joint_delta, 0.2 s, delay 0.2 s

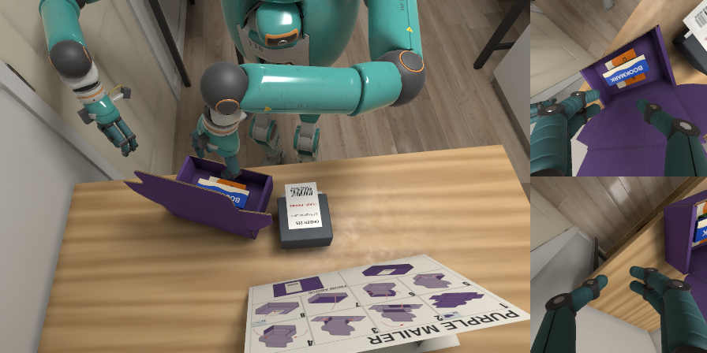R joints 65 75 -41 107 80 -81 -27, 521 -287 122, 25 13 -96, 27 94 20, 30, tips 0 -24 145, 12 23 146, -12 23 146. L joints 98 38 -54 81 89 -92 -57, 544 1 214, 5 -27 -96, 51 84 -20, 50, tips 0 33 145, 12 -33 147, -12 -34 147. Torso joints 449. Base. Camera 809 241 789, -40 -20 -89, -30 95 -8

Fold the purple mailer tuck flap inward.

R560449513424555449581501t500500500i500500500m500500500 L500535587423578508645492t500496500i500504500m500504500 B500500500
